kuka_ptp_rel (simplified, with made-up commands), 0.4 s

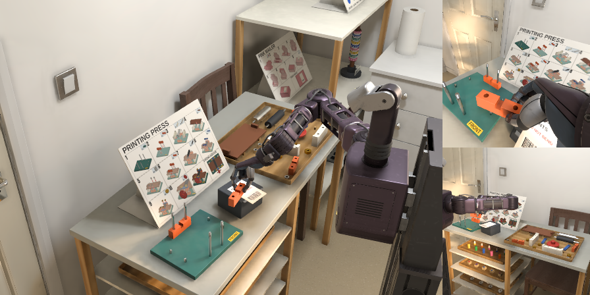R joints 90 61 -98 138 43 -63 109, 439 -97 147, 8 45 -89, 99 -17 0, 15, tips 13 24 105, 20 52 106, 5 52 105, -8 36 47, -18 35 43. Torso joints 580. Base. Camera 111 1154 1153, 25 -80 -55, -95 -30 0

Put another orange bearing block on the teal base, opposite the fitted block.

PTP_REL {A1 7.55, A2 -23.76, A3 -5.81, A4 -5.62, A5 0.21, A6 -11.97, A7 22.40}
GRIP(0.4)
SET_thumb({thumb_x 0.1, thumb_y -0.3, thumb_z 0.1})
SET_index({index_x 0.4, index_y 1.7, index_z 0.9})
SET_middle({middle_x 0.0, middle_y 1.0, middle_z 0.0})
